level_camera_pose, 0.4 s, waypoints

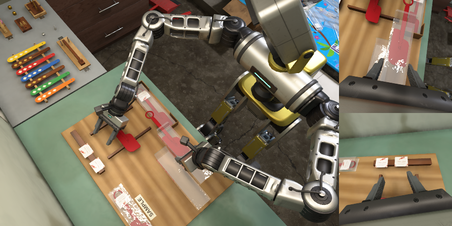R -218 990 412, -45 73 -51, -78 -4 63, 61. L 99 973 338, -32 87 38, 77 0 64, 62. Base. Camera 1065, 4 88 46, 100 -4 0
R445748353455573449422496563061 L525743334468587538577500564062 B500500500

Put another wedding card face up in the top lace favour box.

R438750351446571455435500576061 L525743334468587538577500564058
